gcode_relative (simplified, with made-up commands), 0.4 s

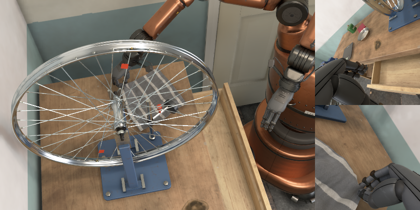R 515 -616 929, 1 0 -100, 88 -48 1, 0, tips 14 36 102, 20 46 105, 5 43 104, -8 36 47. L 428 -43 1090, 0 0 -100, -100 0 0, 81, tips 13 10 103, 18 -89 104, 3 -89 105, -11 -90 102. Camera 1194 105 2245, -43 -35 -83, -57 82 -5

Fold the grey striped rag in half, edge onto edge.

T1 G91 G1 X-36.6 Y12.0 Z24.9 A-0.2 B-8.9 C3.8 S0.0
T1 M100 (middle) 0.3 -1.0 -0.5
